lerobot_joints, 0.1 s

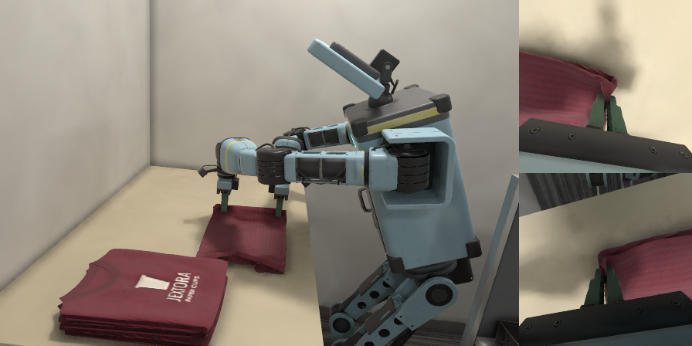R joints 92 30 -86 122 -111 97 86, 365 -97 60, 2 -4 -100, -8 100 -5, 7. L joints 105 -8 -95 51 -94 79 64, 559 -79 59, 1 -5 -100, 8 -100 5, 7. Torso joints 433. Base. Camera 306 1178 617, 10 -94 -31, -99 -14 9
{"right_j1.pos": 91.7, "right_j2.pos": 30.4, "right_j3.pos": -86.0, "right_j4.pos": 122.4, "right_j5.pos": -110.7, "right_j6.pos": 96.5, "right_j7.pos": 85.9, "right_grip.pos": 6, "left_j1.pos": 104.6, "left_j2.pos": -7.8, "left_j3.pos": -94.8, "left_j4.pos": 50.8, "left_j5.pos": -93.8, "left_j6.pos": 78.9, "left_j7.pos": 64.0, "left_grip.pos": 6, "t1.pos": 433.4, "forward.pos": 0.0, "left.pos": 0.0, "turn_left.pos": 0.0}

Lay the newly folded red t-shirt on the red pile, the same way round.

{"right_j1.pos": 97.4, "right_j2.pos": 26.8, "right_j3.pos": -86.4, "right_j4.pos": 121.6, "right_j5.pos": -104.8, "right_j6.pos": 99.7, "right_j7.pos": 89.0, "right_grip.pos": 4, "left_j1.pos": 107.0, "left_j2.pos": -3.5, "left_j3.pos": -92.4, "left_j4.pos": 56.8, "left_j5.pos": -92.0, "left_j6.pos": 79.7, "left_j7.pos": 65.1, "left_grip.pos": 5, "t1.pos": 433.7, "forward.pos": 0.0, "left.pos": -0.1, "turn_left.pos": 0.0}
